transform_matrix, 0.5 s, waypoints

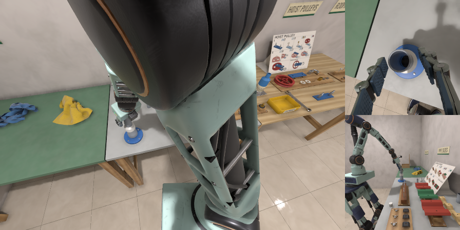R 396 350 167, 31 30 -90, 69 -72 -1, 60. Base. Camera -4 133 691, 63 -1 -78, -2 -100 0
matrix: 0.653 0.691 0.309 0.396 0.622 -0.722 0.303 0.350 0.433 -0.006 -0.901 0.167; gripper: 0.060
base: 0.000 0.000 0.000

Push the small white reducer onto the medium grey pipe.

matrix: 0.653 0.692 0.309 0.383 0.621 -0.722 0.305 0.334 0.434 -0.007 -0.901 0.221
